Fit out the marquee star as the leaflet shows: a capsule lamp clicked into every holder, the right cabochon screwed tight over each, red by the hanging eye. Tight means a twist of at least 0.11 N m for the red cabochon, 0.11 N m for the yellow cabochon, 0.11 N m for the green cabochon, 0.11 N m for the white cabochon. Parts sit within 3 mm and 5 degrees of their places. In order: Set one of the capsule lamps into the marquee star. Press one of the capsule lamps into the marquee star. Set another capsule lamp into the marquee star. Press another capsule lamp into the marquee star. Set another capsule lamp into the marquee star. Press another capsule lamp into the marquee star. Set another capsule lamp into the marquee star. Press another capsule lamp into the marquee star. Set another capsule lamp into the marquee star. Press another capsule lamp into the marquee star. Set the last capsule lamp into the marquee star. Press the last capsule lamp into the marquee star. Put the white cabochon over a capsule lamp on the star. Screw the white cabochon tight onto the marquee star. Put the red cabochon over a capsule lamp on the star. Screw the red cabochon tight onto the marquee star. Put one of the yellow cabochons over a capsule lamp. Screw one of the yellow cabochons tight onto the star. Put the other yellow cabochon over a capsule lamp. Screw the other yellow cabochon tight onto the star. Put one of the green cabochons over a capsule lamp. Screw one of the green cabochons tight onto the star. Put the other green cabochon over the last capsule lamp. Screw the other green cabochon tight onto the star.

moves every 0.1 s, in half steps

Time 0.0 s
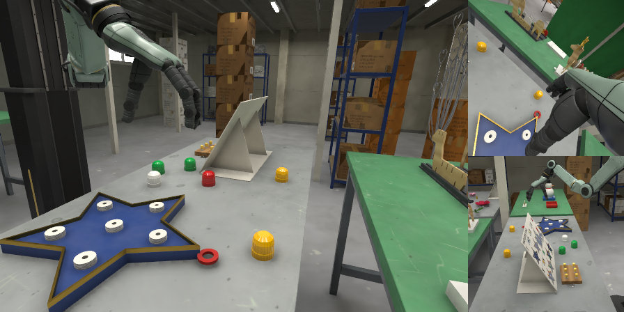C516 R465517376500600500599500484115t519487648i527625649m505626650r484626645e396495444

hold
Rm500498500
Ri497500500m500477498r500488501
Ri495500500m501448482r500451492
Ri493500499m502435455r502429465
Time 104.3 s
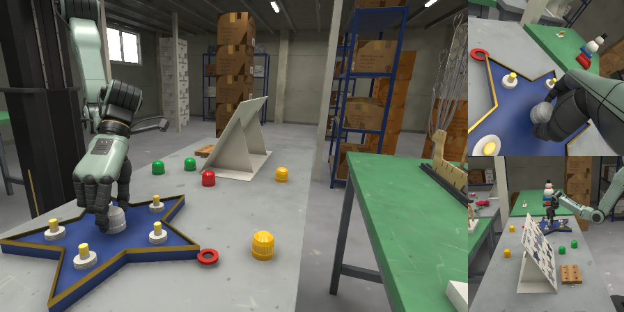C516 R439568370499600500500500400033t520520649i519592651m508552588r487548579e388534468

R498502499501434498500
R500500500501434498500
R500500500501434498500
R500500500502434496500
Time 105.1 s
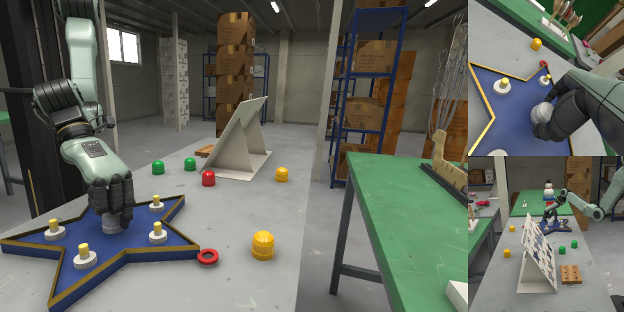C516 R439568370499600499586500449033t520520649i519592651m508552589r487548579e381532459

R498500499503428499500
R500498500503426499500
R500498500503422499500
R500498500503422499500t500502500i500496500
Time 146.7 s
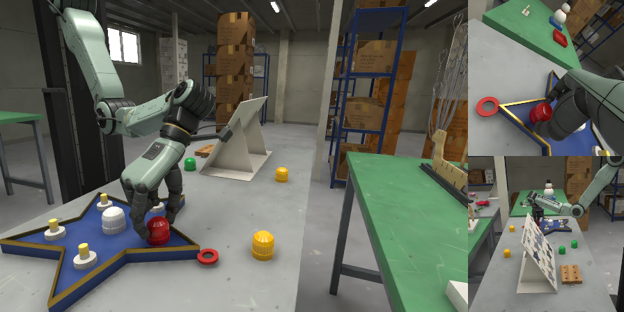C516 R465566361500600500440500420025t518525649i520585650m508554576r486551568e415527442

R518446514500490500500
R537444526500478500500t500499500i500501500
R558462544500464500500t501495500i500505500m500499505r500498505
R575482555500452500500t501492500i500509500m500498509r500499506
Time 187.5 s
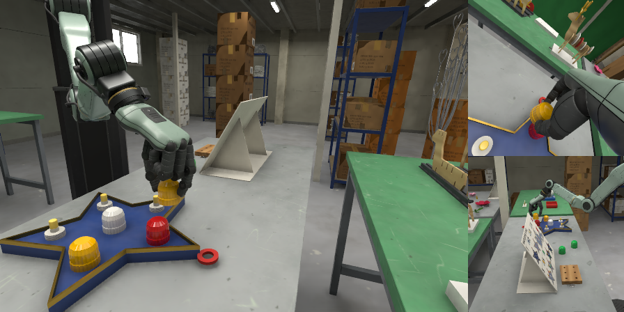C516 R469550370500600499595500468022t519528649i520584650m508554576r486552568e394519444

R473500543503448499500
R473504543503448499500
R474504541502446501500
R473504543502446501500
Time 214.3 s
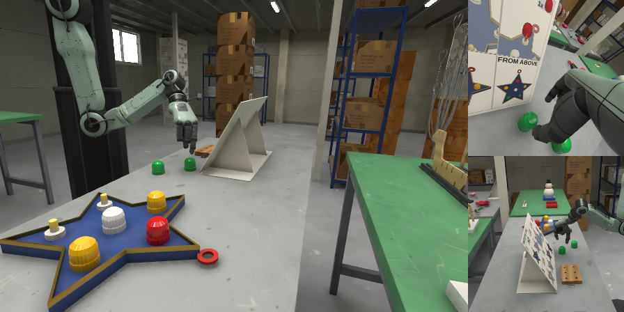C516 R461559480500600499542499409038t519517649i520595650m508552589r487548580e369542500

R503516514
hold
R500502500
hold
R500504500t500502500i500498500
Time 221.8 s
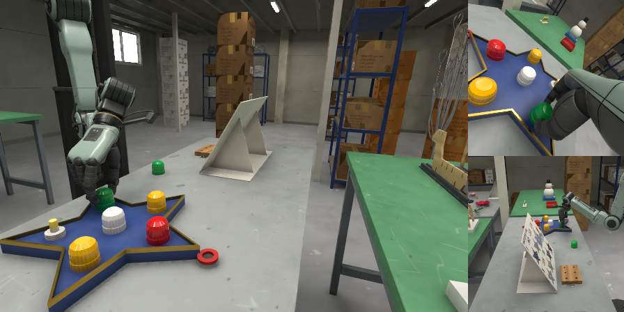C516 R423567392501600499472499404023t520527649i520583650m508554575r487552567e372541483

R502504501502582501500
R501504503502584501500t502510499i501490498
R501500503502560501500t501504499i501496499
R502500501501526503500t500499500i500501500
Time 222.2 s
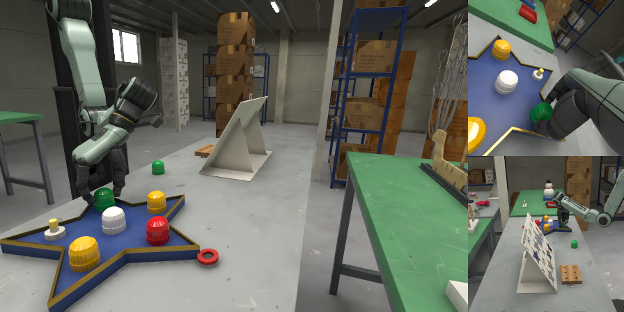C516 R423567392501600500429500430023t520527649i520584650m508554575r487552567e383537475

R502500501501496503500
R502500501500476500500t500499500
R500500500500450500500t500499500i500500499
R500500500500426500500t500497500i500501500
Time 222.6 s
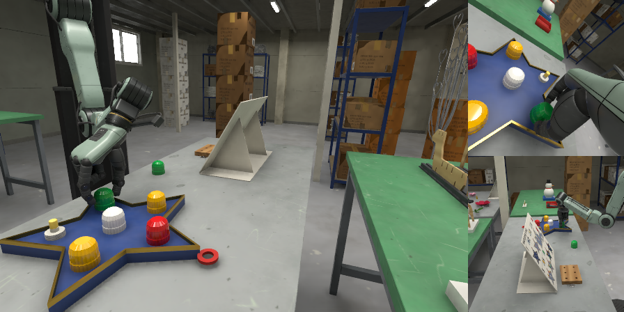C516 R424567392499600500451500413026t520525649i519586650m508554575r487552567e380538477

R500500500501420498500t500494500i500506500m500499503r500499502
R499498502501424498500t500494500i500507500m500499507r500498507
R499498502498428499500t500497500i500505500m500501508r500497509
R500500500498430499500i500501500m500500507r500497508
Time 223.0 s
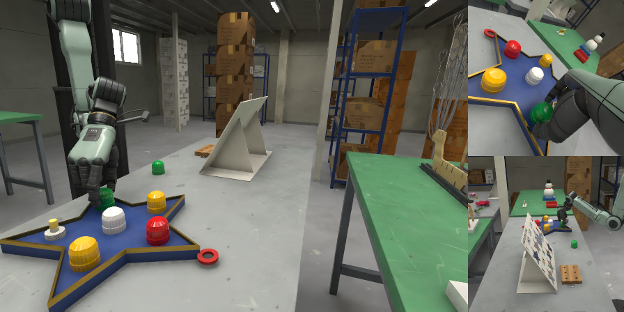C516 R424567393499600500507500400034t520520649i519593650m508553583r487549575e369541485

R500500500499432497500m500500507r500499506
R500500500499432497500
R498500499501434498500m499500504
R498500499501436498500r500500501
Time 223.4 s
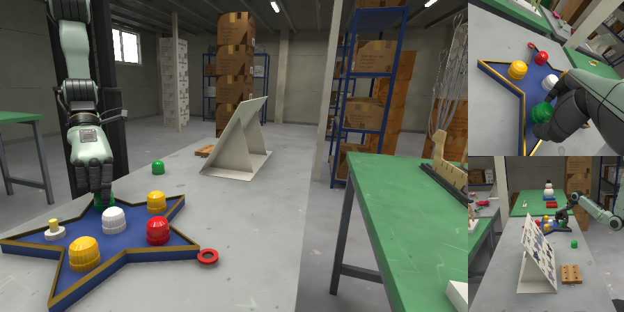C516 R424567393500600500556500417033t520520649i519592650m508553589r487548579e365542485

R501500498501434498500
R500500500500432500500
R500498500500432500500
R500500500501428498500
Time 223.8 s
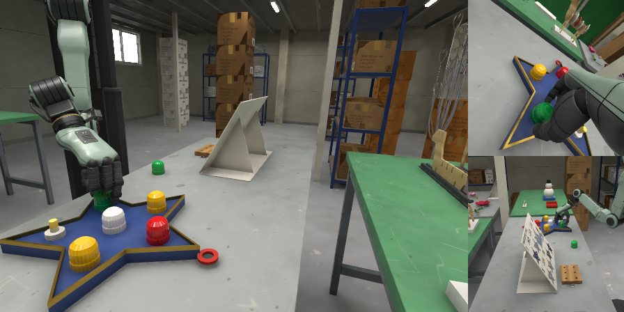C516 R424567393500600499590500457033t520520649i520592650m507553589r487548579e366541478

R501500498503422499500
R501500498502418501500t500503500i500496500
R498498499502414501500t500505500i500494500
R500498500502420501500
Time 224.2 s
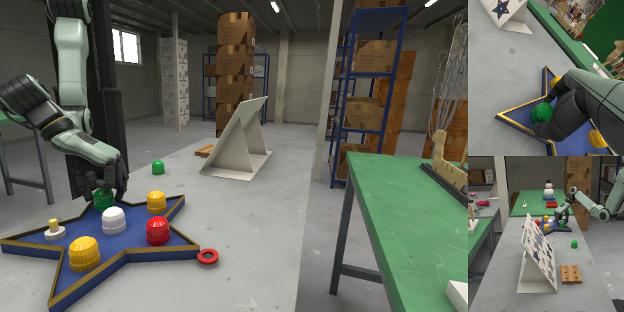C516 R424567393500600499598500519028t520523649i520588650m507553589r487548579e369536463

R500498500502446501500t500504500i500494500
R500498500502472501500t500504500i500494500
R500498500502488501500i500494500
Rt499500500i500497499
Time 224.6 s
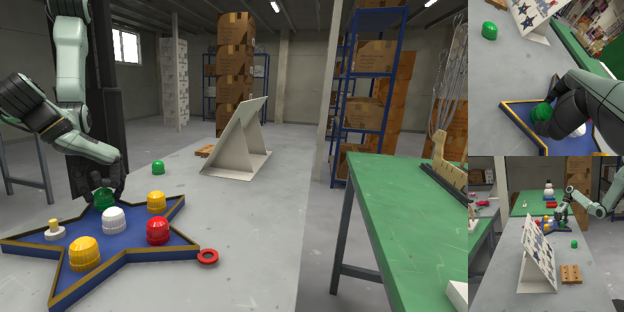C516 R424567392500600499592500539024t520526649i520585651m507553589r487548579e372532455

Rt500504499i501493498m500500499r500500499
Rt500509498i501489497m501500496r500500497
Rt500512498i501488498r500500496
Rm500500496
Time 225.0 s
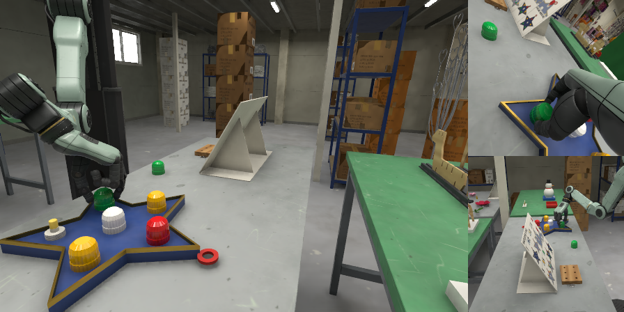C516 R424567392500600500592500538023t520526648i520583650m508553586r487548576e372532455

R499498502500512500500i502488498m500500496r500500497
R500500500500548500500m500500496r500500497
R498500499500578500500t501511498m500500496r500500497
R497500501500586500500m500500496r500501497
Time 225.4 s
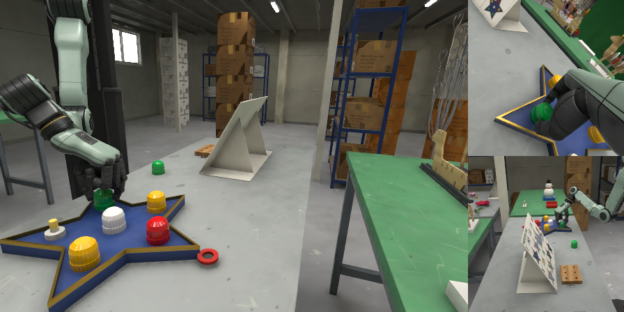C516 R424567392500600500600500498022t519527649i520583650m508553581r487548573e369536463

R499500502498582499500t502511498r500501497
R499500502498578499500m500500497r500501497
R497500501498574499500m500501497r500501497
R499500502498570499500
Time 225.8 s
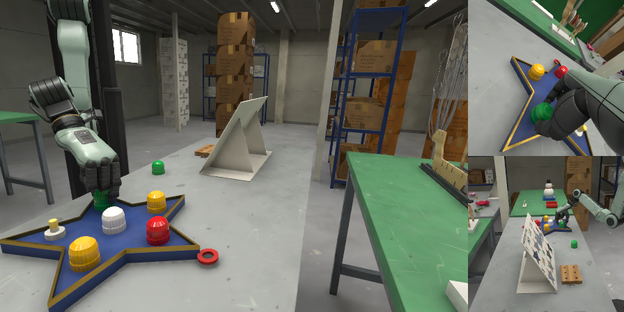C516 R424567392500600500582500442023t519527648i520583650m508553577r487550569e366541478

R499500502499570502500
R499500502499568502500r500502499
R499500502500566500500
R499500502500564500500
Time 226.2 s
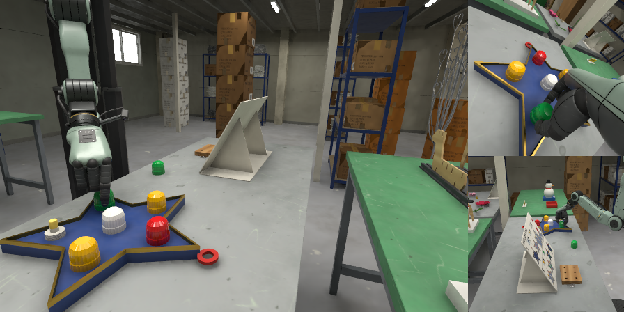C516 R424567392501600501542500409023t519527648i520583650m508554576r487552568e365542486

R499500502499564502500
R499500502499566502500
R499500502499568502500
R499500502501572503500
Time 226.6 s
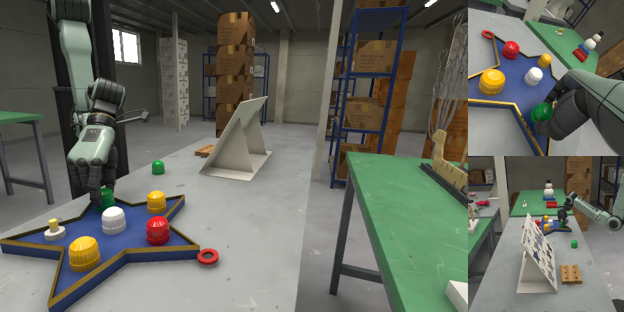C516 R423567392501600500492500400023t520527648i520583650m508554576r487552568e369542485

R501500503501574503500
R501500503501578503500
R501500503502582501500
R501500503502572501500t501506499i500493498
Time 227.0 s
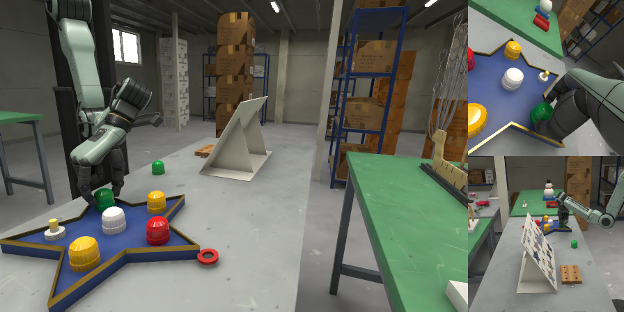C516 R423567392501600499437500422023t519527648i520583650m508554576r487552568e379538477

R501500503501542503500t500501500i500499500
R501500503501510503500t500499500i500501500
R499498502502484501500
R499500502502462501500t500499500
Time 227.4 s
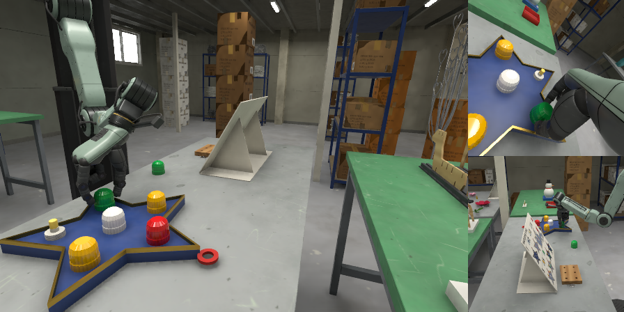C516 R423567392500600500436500423025t520526649i520586651m508554576r487552568e382537475

R500500500502438501500t500498500i500500499
R500500500500422500500t500495500i500503500
R500500500498422499500t500494500i500507500m500499505r500498505
R500500500498426499500i500507500m500500507r500497508
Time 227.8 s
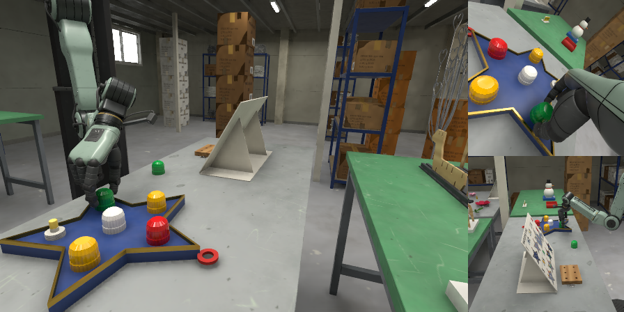C516 R424567392499600500487500401032t519521649i520591650m508553579r487551570e372541483

R500500500499428497500t500498500i500503499m500500507r500497508
R500500500501432498500m500500507r500499506
R500500500500436500500t500501500i500499500m500499506r500500504
R500500500498436499500m500499505r500500503
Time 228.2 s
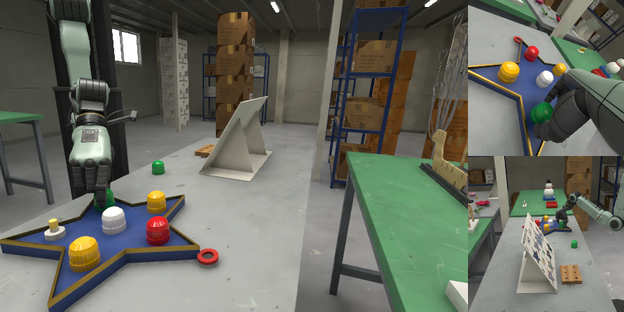C516 R424567392499600500538500408033t519520649i520592650m508553587r487549578e366542486

R500500500499434497500
R498500499501436498500i500499500
R498500499501434498500
R500500500503432499500
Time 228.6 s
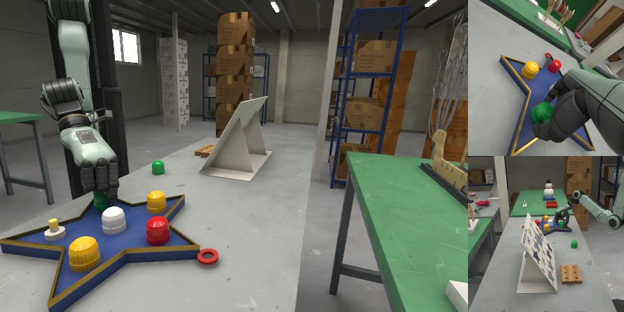C516 R424567393500600499579500438032t519521649i520592650m508552589r487549579e365541482

R501500498502430501500
R500500500502426501500
R500500500503422499500
R500500500503416499500t500504500i500496500
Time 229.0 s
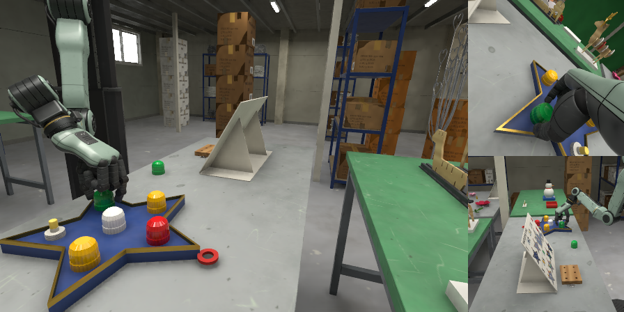C516 R424567393500600499600500493032t519521649i520592650m508552589r487549579e367538470

R498500499502412501500t500505500i500495500
R500498500502430501500
R500498500502456501500t500504500i500495500
R500498500502478501500t500503500i500495500
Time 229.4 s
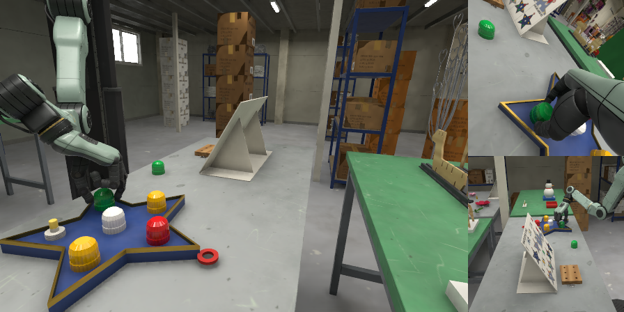C516 R424567392501600499593500537025t520525649i520586650m508552589r487549579e371533456

Rt500498500
Rt500501500i500499500
Rt500506499i500495499m500500499r500500499
Rt500510498i501491498m500500496r500500496
Rt501512498i502489498
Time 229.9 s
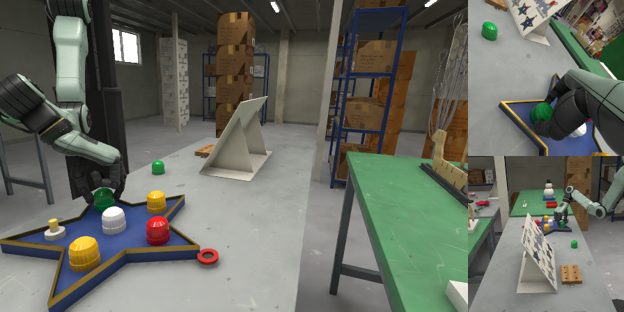C516 R424567392500600500592500538023t520526649i520584650m508552588r487549578e372532455

Rm500500496r500500496
R499500502500524500500t501511498i502488498m500500496r500500497
R499500502500564500500m500500496r500500497
R499500502500584500500m500500496r500501497
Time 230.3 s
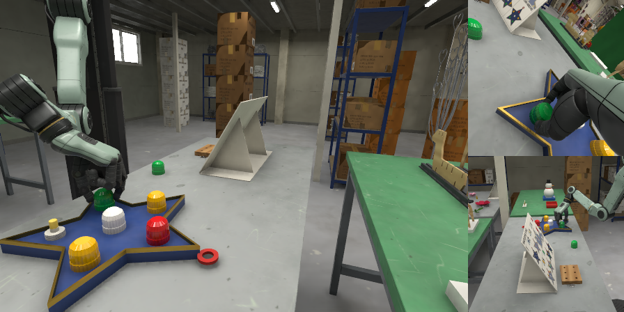C516 R424567392500600500599500516022t519527648i521583650m508552582r487549573e370535461

R499500502500586500500
R499500502500582500500m500500496r500501497
R500500500498578499500
R499500502497572501500t503511498m500501497r500501497
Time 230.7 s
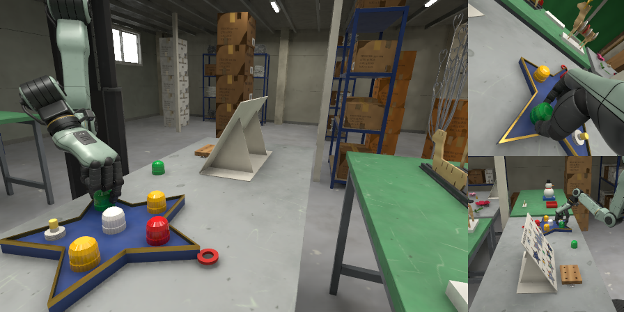C516 R424567392500600501589500455022t519527648i520583650m508553578r487550570e366540476

R499500502497570501500
R499502502500568500500
R499500502500566500500i501489497m500501499r500501499
R499500502499566502500
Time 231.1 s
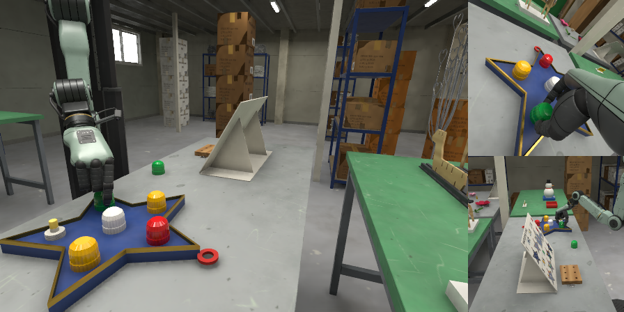C516 R424567392501600500555500416023t519527648i520584650m508554576r487551568e365542485

R499500502499566502500
R499500502499566502500
R501500503499566502500
R501500503500570500500
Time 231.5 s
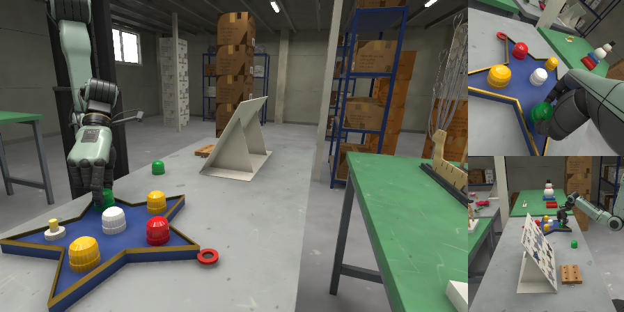C516 R424567392500600500507500400023t520528648i520584650m508554576r487552567e368542486

R499500502500572500500
R500500500499576502500
R502500501501580503500
R502500501502582501500t500509498i501489498
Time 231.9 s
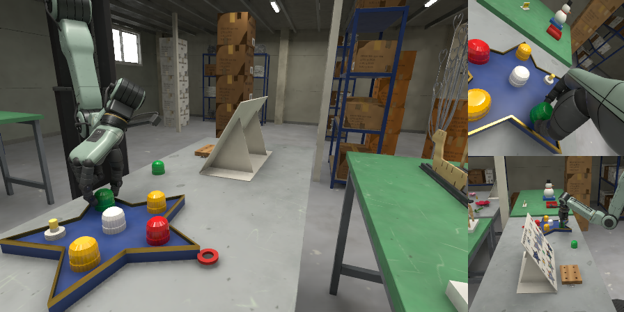C516 R423567392501600499451500413023t520528648i520584650m508554576r487552567e377539479

R500500500501562503500t500504499i500495499
R502498501501530503500t501500500i500501500
R499498502502498501500t501500500
R499500502502476501500t501499500
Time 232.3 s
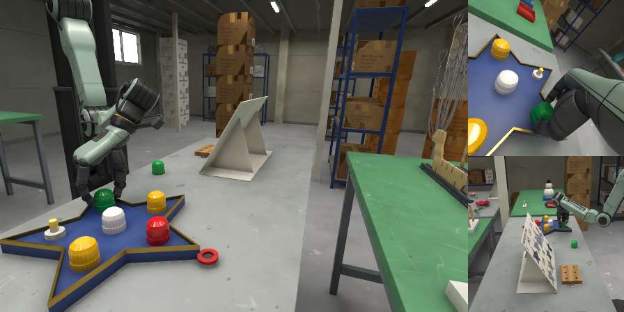C516 R424567392500600500430500428025t520527648i520586650m508554576r487552567e383537475

R500500500500452500500t500499500i501500500
R500500500500428500500t499498500i500501500
R500500500500420500500t499495500i500505500m500499502r500499502
R500500500498424499500t499494500i500505500m500499506r500498506
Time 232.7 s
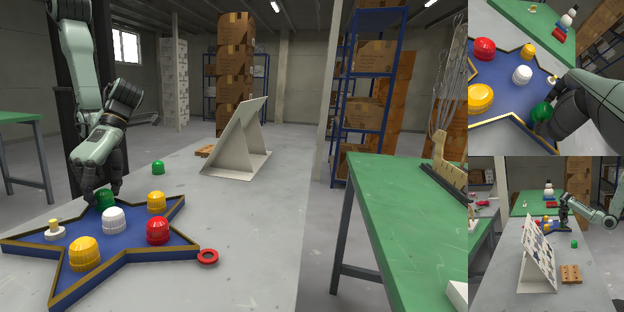C516 R424567392499600501471500404028t520524648i520588650m508554576r487551568e374540482

R499500502498426499500t500496500i500504500m500500507r500497508
R499500502499430497500m500500507r500498508
R500500500501434498500m500500507r500499506
R500500500500434500500m499499506r500500504
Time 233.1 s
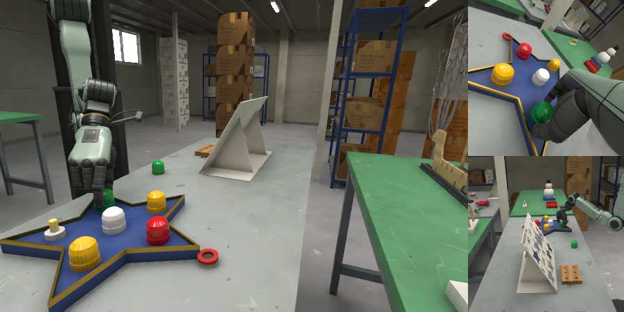C516 R424567393499600500525500403033t520520648i520592650m508553585r487548577e367542486

R500500500499436497500
R498498499499436497500
R498498499500434500500m500500501
R501500498501434498500
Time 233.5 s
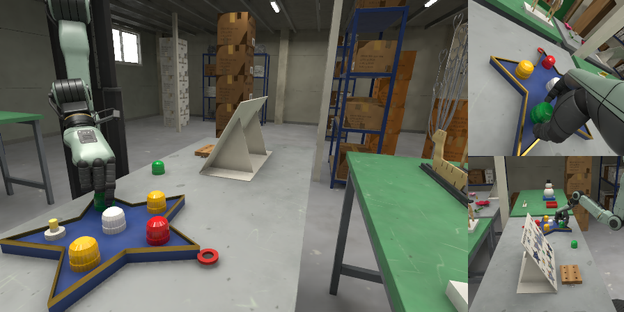C516 R424567393499600499569500428033t520520648i520592650m507553589r487548579e365542484

R501502498503432499500
R500500500502428501500
R500500500500424500500
R498500499503420499500t500502500i500498500
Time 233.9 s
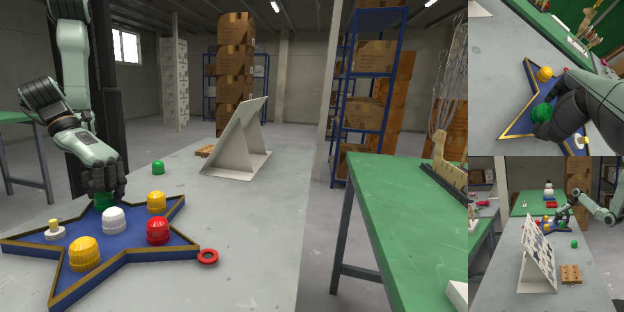C516 R424567393500600499597500475033t520520648i520592650m508552589r487548579e367539472

R498498499502414501500t500505500i500495500
R501498498502416501500
R500500500502440501500i500495500
R500498500502466501500t500503500i500495500
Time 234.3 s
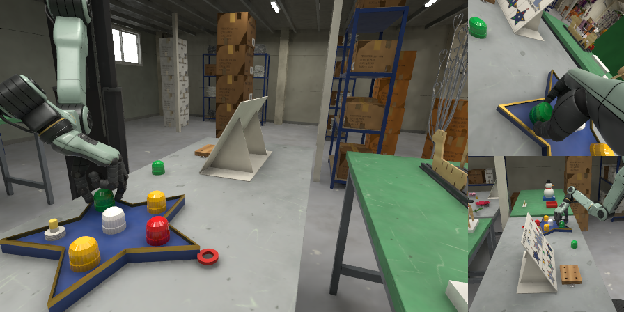C516 R424567392500600499595500532026t520525648i520588650m508552589r487548579e371533457

R499498502502486501500i500495500
R500498500502496501500t499503500i500495500
R500500500t500501500i500498500
Rt500505499i500494498m500500498r500500499
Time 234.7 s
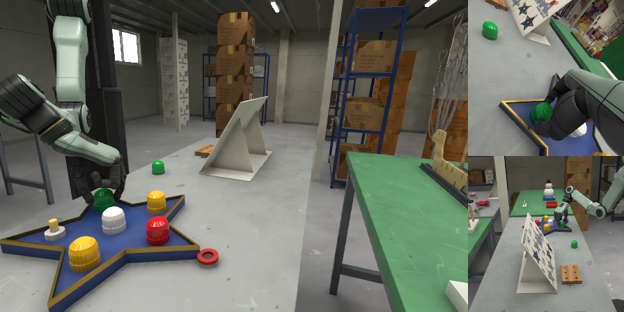C516 R424567392500600500592500539024t520526649i520585650m508552589r487548579e372532455

Rt500509498i501490497m500500496r500500496
Rt500510498i501489497
R500500500500506500500t501510498i502489498m500500496r500500496
R500500500500540500500m500500496r500500497
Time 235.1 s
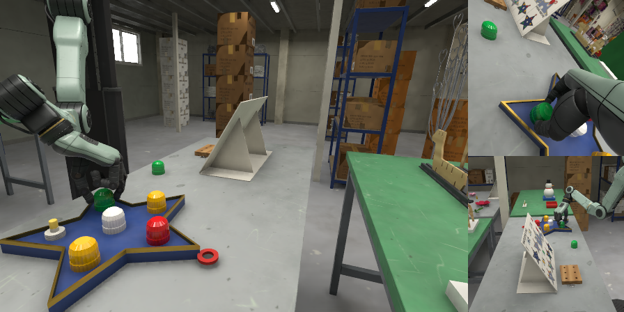C516 R424567392500600500593500537022t520527648i520584649m508553585r487549575e372532455

R500500500500576500500m500500496r500500497
R499500502500586500500i501490498m500500496r500501497
R499500502498584499500
R500500500498580499500i501489498m500500496r500501497
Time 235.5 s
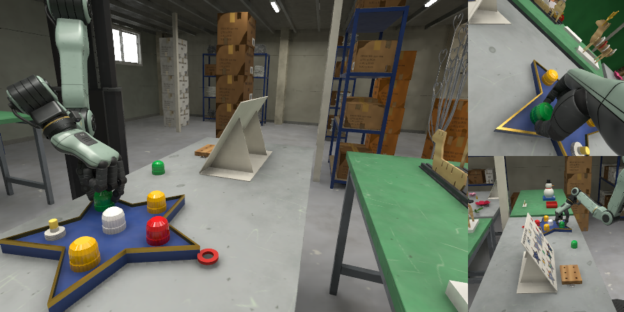C516 R424567392500600500597500477022t519527648i520584650m508553580r487549572e367539471

R499500502498574499500
R499500502498572499500m500501497r500501497
R499500502498570499500
R500500500500566500500
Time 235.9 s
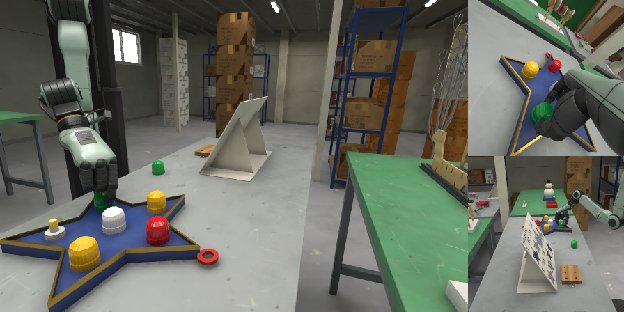C516 R424567392501600500570500429023t519527648i520584650m508553577r487550568e365542483

R500500500499566502500m500501499r500501499
R499500502499566502500
R499500502499566502500
R499500502499566502500
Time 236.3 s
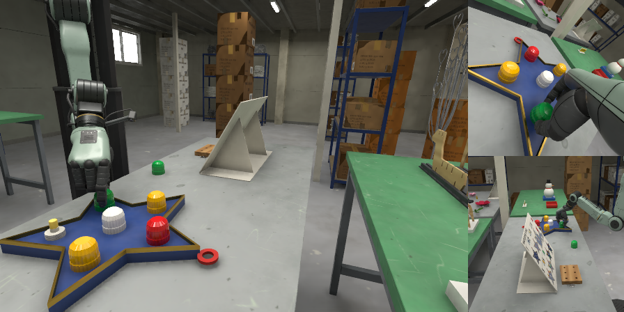C516 R424568392500600500527500404023t519527648i520584650m508554576r487551568e366542486

R499500502499566502500
R499500502500570500500
R499500502500574500500
R501500503501578503500
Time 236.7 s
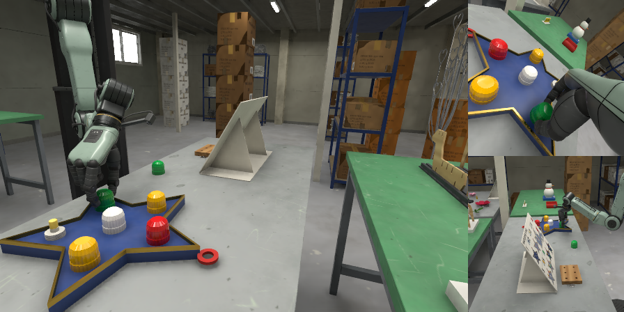C516 R423568392501600499474500404023t520527648i520584650m508554576r487551567e372541483

R502500501501582503500
R502500501501576503500t501507499i501492498
R501498503502548501500t500502500i500498500
Rt500499500i500501500
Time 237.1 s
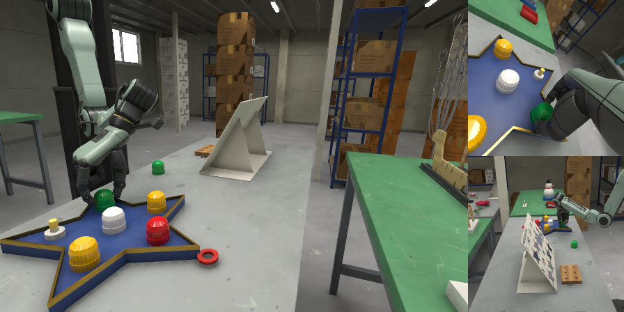C516 R424568392501600499430500429024t520527648i520585650m508554576r487551567e383537475

R499500502502490501500
R499500502501468503500t500499500
R500500500502442501500t500499500i500501500
R501500498500422500500t500496500i500503500
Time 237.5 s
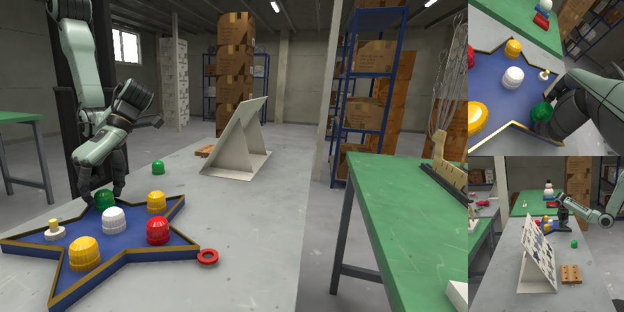C516 R424568392500600500448500414026t520526648i520587650m508554576r487551567e378539478

R500500500498420499500t500495500i500505500m500499505r500499504
R499500502498426499500m500499507r500499506
R499500502499428497500m500500507r500499507
R500500500501432498500m500500507r500499507
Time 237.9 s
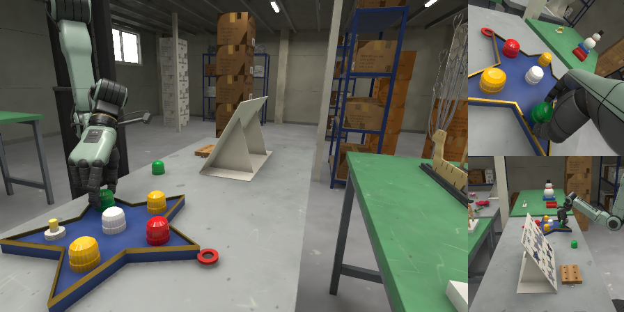C516 R424568393500600500505500400033t520521648i520592650m508553582r487550573e368542485

R499500497500434500500m500499506r500499506
R500500500499434497500m500499505r500499504
R500500500499436497500m500499503r500499502
R500498500501436498500m500500502r500499501
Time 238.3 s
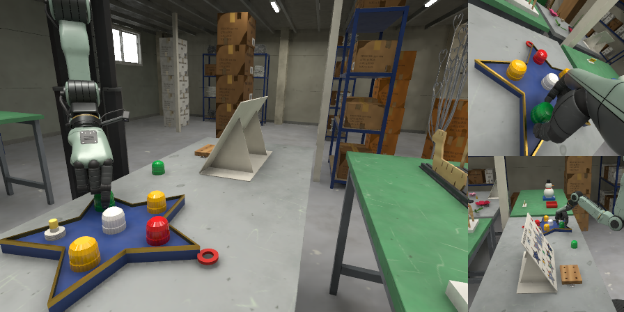C516 R424568393500600500553500415033t520521648i520592650m508552588r487549579e365542486

R500498500501434498500
R498502499500432500500
R499500497500432500500
R500500500503428499500
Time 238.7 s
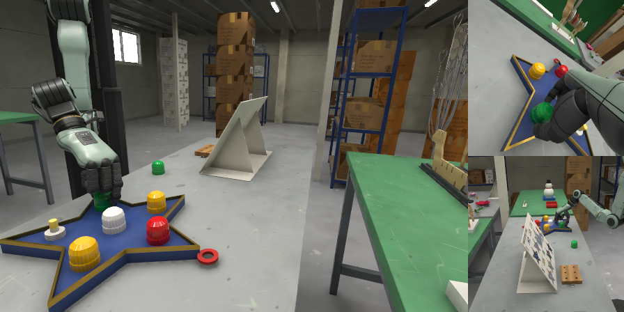C516 R424568392500600499588500453033t520521648i520592650m508553589r487548580e366541478

R500500500503422499500
R500500500502416501500t500503501i500496500
R500500500502412501500t500504501i500495500
R501498498502424501500t500504500i500495500
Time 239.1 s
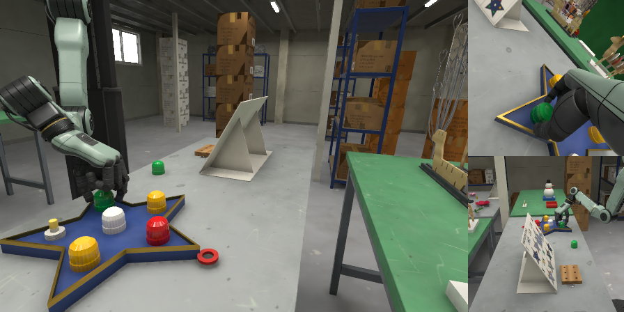C516 R424568393500600499599500515029t520523649i520589650m508553589r487548580e369535462

R500498500502452501500t500505500i500495500
R499498502502476501500t500505500i500495500
R499498502502490501500t500499500i500495500
Ri500498500
